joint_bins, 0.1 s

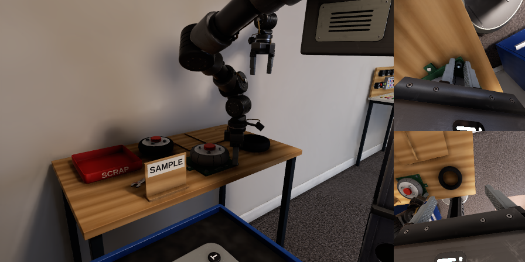R joints 113 43 -121 124 -69 6 -2, 440 -299 1170, 0 0 -100, -19 -98 0, 110. L joints 65 -5 -118 80 -61 -20 27, 377 -6 862, 0 0 -100, -51 86 0, 21. Torso joints 947. Base. Camera -58 769 1255, 60 -74 -30, -78 -63 1

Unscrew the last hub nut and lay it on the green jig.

128 128 128 128 128 128 128 255 128 128 128 128 128 128 128 63 128 128 128 128
